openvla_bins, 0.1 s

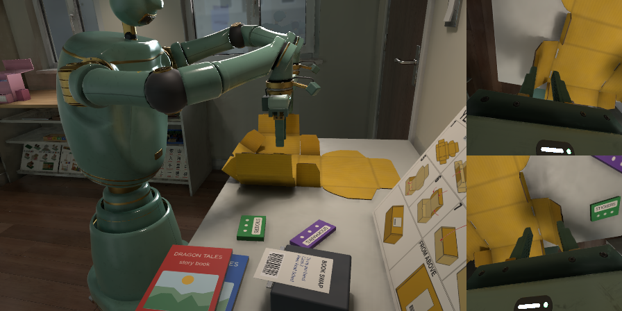R 126 -45 853, 7 93 37, -23 38 -90, 47. L 198 -165 1140, 5 93 36, -25 36 -90, 28. Base. Camera 440, -6 -93 -37

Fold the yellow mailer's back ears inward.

139 133 132 128 129 125 124 137 137 124 128 129 124 123 128 128 128
